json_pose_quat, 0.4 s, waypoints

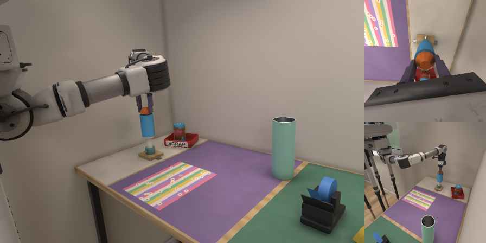R 798 78 1020, 0 0 -100, -5 100 0, 46. Base. Camera -19 -624 1232, 82 52 -25, 52 -85 -7
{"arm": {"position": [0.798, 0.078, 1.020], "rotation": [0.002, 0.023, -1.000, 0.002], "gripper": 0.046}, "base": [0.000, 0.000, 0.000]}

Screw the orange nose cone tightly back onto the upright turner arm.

{"arm": {"position": [0.799, 0.079, 1.019], "rotation": [0.002, -0.448, -0.894, 0.001], "gripper": 0.036}}
